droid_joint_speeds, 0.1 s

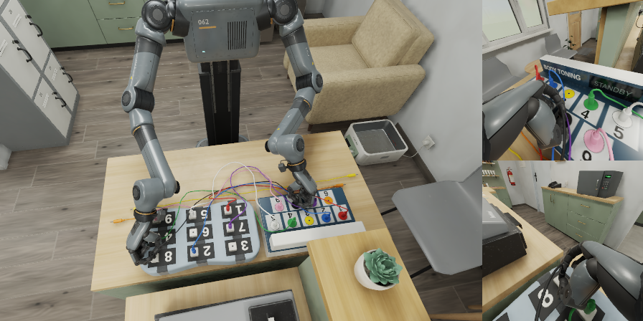R joints 39 31 -32 57 11 -52 105, 775 -326 85, 44 31 -84, 48 -88 -8, 0, tips 15 34 107, 25 56 110, 6 45 63, -14 43 56. L joints 28 29 -39 87 2 -72 109, 675 178 81, 33 -31 -89, -59 -80 6, 0, tips 14 -34 107, 25 -56 110, 6 -45 63, -14 -43 56. Torso joints 769. Base. Camera 1006 -110 945, -53 12 -84, 18 98 3

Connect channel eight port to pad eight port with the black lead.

[-0.04, -0.03, 0.04, -0.09, 0.00, 0.23, 0.07, 1.00, 0.010, 0.000, 0.000, 0.000, 0.000, 0.000, 0.000, 0.000, 0.000, 0.000, 0.000, 0.000, -0.07, -0.01, 0.01, -0.05, -0.08, 0.23, 0.11, 1.00, 0.000, 0.000, 0.000, 0.000, 0.000, -0.010, 0.000, 0.000, 0.000, 0.000, 0.000, 0.000, 0.000, 0.000, 0.000, 0.00]
